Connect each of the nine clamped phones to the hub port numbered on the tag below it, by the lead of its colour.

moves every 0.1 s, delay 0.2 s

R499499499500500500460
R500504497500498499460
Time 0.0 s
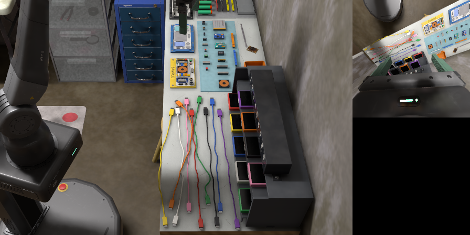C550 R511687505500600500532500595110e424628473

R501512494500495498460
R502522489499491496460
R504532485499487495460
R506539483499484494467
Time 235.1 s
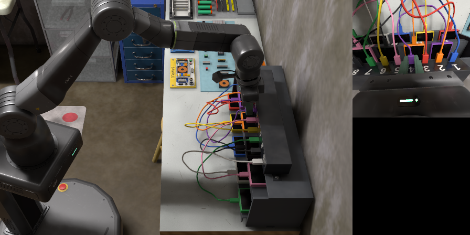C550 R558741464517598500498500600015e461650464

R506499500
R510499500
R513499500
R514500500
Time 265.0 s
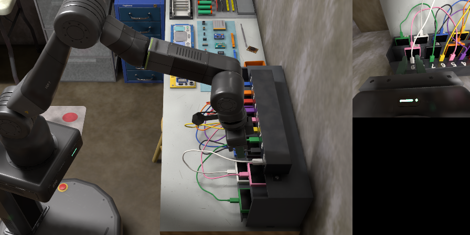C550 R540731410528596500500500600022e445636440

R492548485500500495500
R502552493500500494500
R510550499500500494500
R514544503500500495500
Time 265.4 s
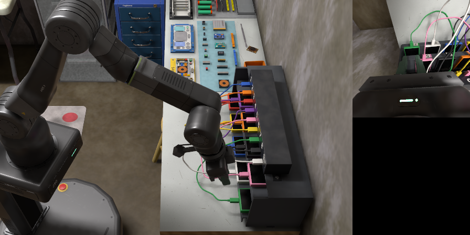C550 R537752403536593500500500600022e449640435

R515537505500500496500
R512528504500500497500
R507520502500500498500
R502514501
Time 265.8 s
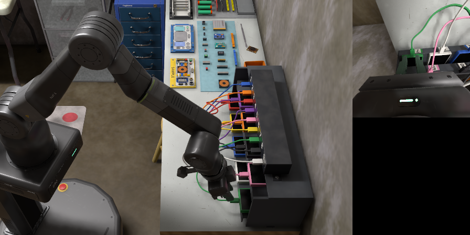C550 R543769404541591500500500600022e460649433

R500511501
R499506500
R499501500
hold
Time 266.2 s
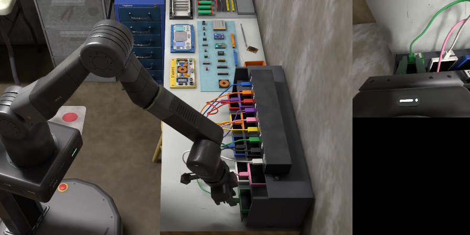C550 R544774405542591500500500600022e463652433

R499499500500500500478
hold
hold
hold
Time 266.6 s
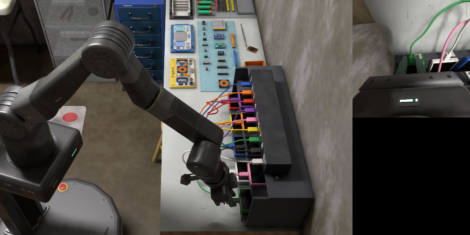C550 R544774405542591500500500600015e463652433

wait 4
R496499500
R493499500
R490499500
R490499500
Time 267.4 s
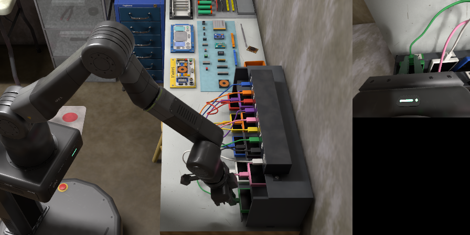C550 R544774404543591500500500600012e462652433

hold
hold
hold
hold
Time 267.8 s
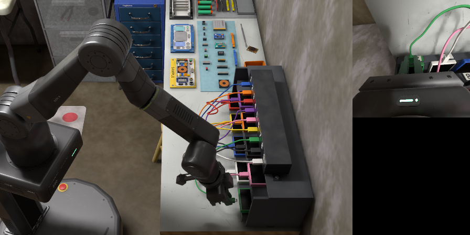C550 R541774404542591500500500600012e461651433

R501499500
R503499500
R504499500
R505499501
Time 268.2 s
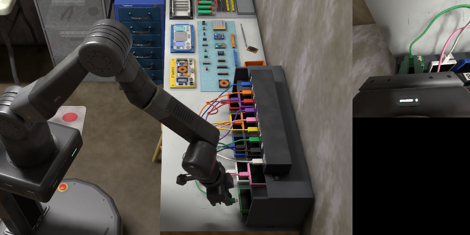C550 R542774404542591500500500600012e462651433

R508499501
R511499500
R513499500
R515499500
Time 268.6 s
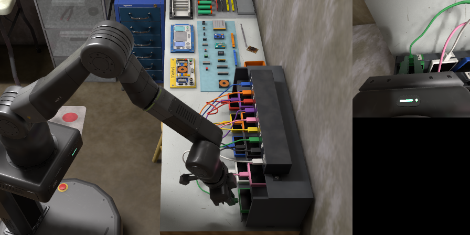C550 R544774404541591501500500600012e463653433

R516499500
hold
hold
R510500500499500495500
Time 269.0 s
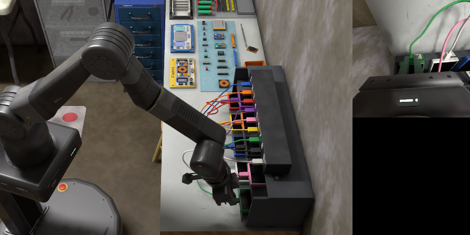C550 R544774404539592501500499600012e464654433

R504500500
R501499500
R500499500
hold
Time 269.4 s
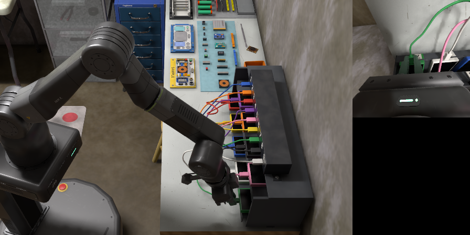C550 R544774404541591500500500600012e463653433

hold
R501499501500500499510
hold
hold
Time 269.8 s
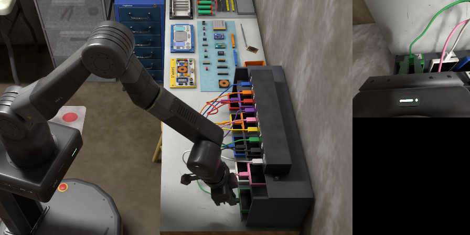C550 R544774404542591500500500600016e463652433

R499499500
hold
hold
hold
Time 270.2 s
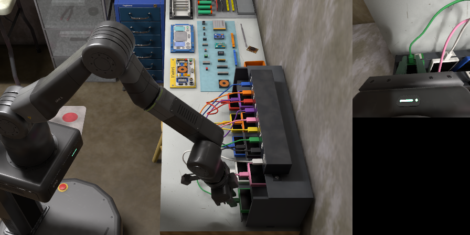C550 R544774404542591500500500600022e463652433

R496491500
R492483499
R483474497
R473469495500500501528
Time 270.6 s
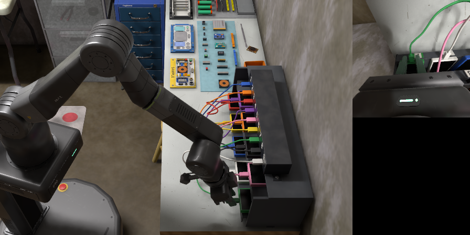C550 R543771404543591500500500600022e460650433

R464468494500500502500
R460471494500500502500
R457476494500500502500
R454479494
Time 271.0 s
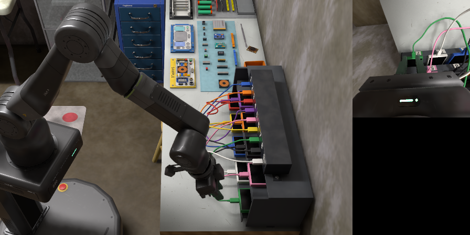C550 R526756402541591500500500600028e447638433

R453482495500500502500
R454484496
R458488498
R464490498500500502500
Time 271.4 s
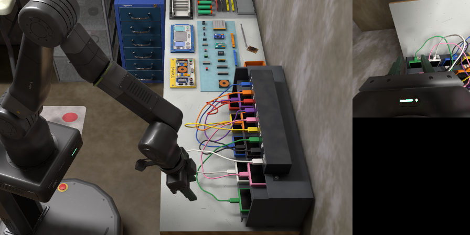C550 R507749400539592500500500600050e431629434

R474493499
R484496499
R492499500
hold
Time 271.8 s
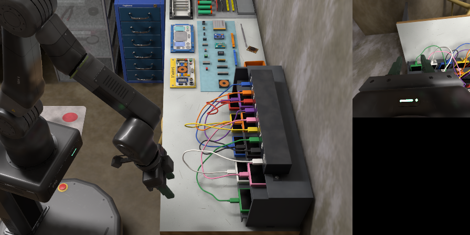C550 R497746399538593500500500600050e422625436

hold
R500499500
hold
hold
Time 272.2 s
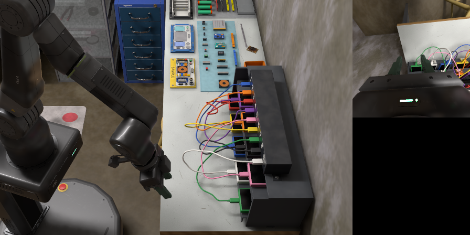C550 R497746399537593500500500600050e422625436

hold
hold
hold
hold
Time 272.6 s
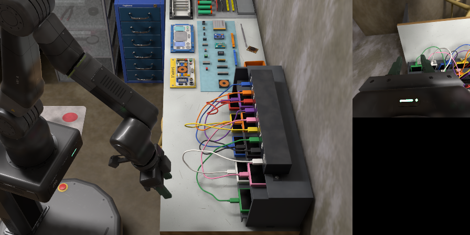C550 R497746399537593500500500600050e422625436

hold
hold
hold
hold
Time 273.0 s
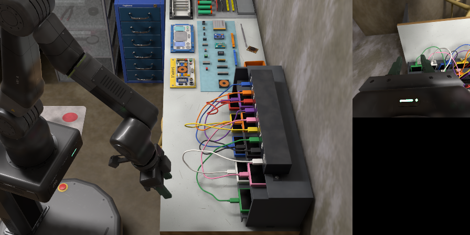C550 R497746399537593500500500600050e422625436

done
